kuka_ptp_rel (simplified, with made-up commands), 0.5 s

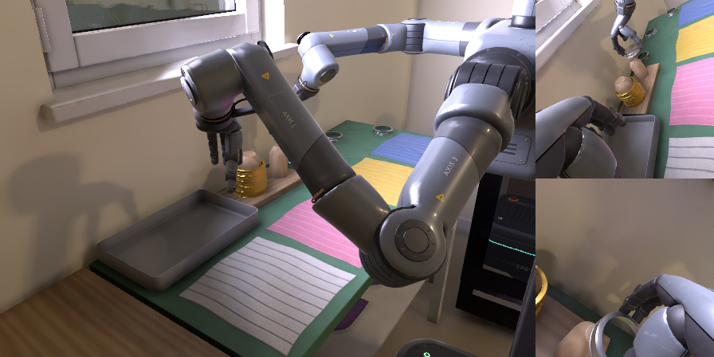R joints 77 46 -69 95 -129 79 -104, 594 -24 928, 2 -1 -100, 99 -14 2, 65, tips 18 5 124, 27 87 125, 6 88 124, -14 43 56. L joints 1 56 29 120 92 -98 -30, 448 392 1004, 0 0 -100, -60 80 -1, 96, tips 17 13 122, 29 -106 123, 6 -107 125, -18 -107 121. Torso joints 611. Base. Camera -34 967 1344, 52 -74 -43, -83 -56 -3

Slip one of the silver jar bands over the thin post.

R: PTP_REL {A1 0.77, A2 -5.15, A3 -1.00, A4 -4.52, A5 -1.02, A6 0.13, A7 0.33}
R: GRIP(50.7)
